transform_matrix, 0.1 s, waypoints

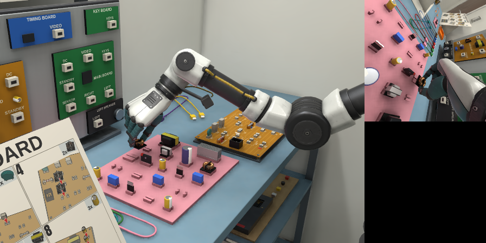R 691 -242 59, 36 -18 -91, 46 89 1, 11, tips 15 28 125, 15 65 125, 6 44 66, -9 41 59, -21 40 53. Base. Camera 420 589 489, 17 -90 -40, -98 -20 3
matrix: -0.811 0.458 0.365 0.691 0.420 0.889 -0.183 -0.242 -0.408 0.005 -0.913 0.059; gripper: 0.011; thumb: 0.015 0.028 0.125; index: 0.015 0.065 0.125; middle: 0.006 0.044 0.066; ring: -0.009 0.041 0.059; little: -0.021 0.040 0.053
base: 0.000 0.000 0.000

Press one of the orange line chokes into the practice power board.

matrix: -0.684 0.661 0.308 0.651 0.606 0.750 -0.264 -0.270 -0.406 0.007 -0.914 0.072; gripper: 0.000; thumb: 0.015 0.037 0.123; index: 0.016 0.057 0.123; middle: 0.006 0.045 0.065; ring: -0.010 0.042 0.058; little: -0.021 0.041 0.053
